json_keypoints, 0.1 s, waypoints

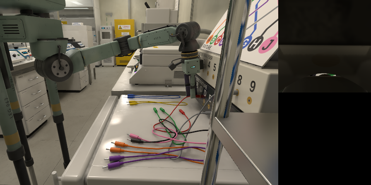R 775 73 72, 16 1 -99, 9 -100 0, 11. Base. Camera 638 -609 309, -12 94 -33, 99 13 0
{"arm": {"points": [755.3, 71.8, 190.7, 773.8, 88.6, 72.3, 776.5, 58.1, 72.4]}, "base": [0.0, 0.0, 0.000]}

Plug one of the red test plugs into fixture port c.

{"arm": {"points": [758.9, 72.1, 190.6, 780.1, 83.7, 72.6, 781.8, 63.8, 72.7]}, "base": [0.6, 0.0, 0.000]}
